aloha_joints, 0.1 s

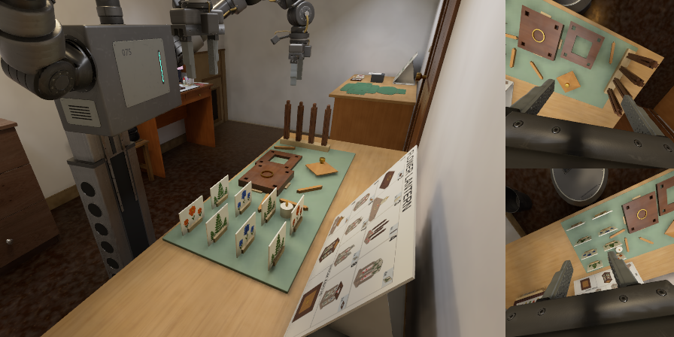R joints 152 18 -118 119 -53 48 -148, 391 -127 1221, 0 0 -100, 34 94 0, 58. L joints 134 35 -130 98 -75 33 145, 528 334 1133, 0 0 -100, 0 100 0, 110. Torso joints 745. Base. Camera 704 -717 1312, -28 84 -46, 95 31 -1
[2.343, 0.614, -2.260, 1.708, -1.302, 0.577, 2.527, 1.00, 2.659, 0.307, -2.063, 2.081, -0.932, 0.842, -2.578, 0.53, 0.745, 0.000, 0.000, 0.000]

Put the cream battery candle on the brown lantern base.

[2.343, 0.612, -2.260, 1.707, -1.303, 0.578, 2.526, 1.00, 2.589, 0.289, -2.070, 2.069, -0.937, 0.776, -2.402, 0.53, 0.745, 0.000, 0.000, 0.000]
